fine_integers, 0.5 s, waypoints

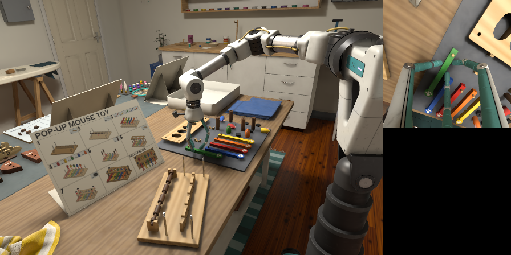R 549 -272 30, -1 0 -100, -29 -96 0, 30, tips 0 -21 200, 18 11 200, -19 11 199. Base. Camera 313 690 612, 23 -87 -44, -97 -23 -4
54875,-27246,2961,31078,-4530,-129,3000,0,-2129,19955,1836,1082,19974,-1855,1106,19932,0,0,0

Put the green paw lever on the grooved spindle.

54864,-27261,2318,31092,-4538,-94,1765,0,-1852,19994,1376,773,20000,-1082,612,19950,0,-10,0
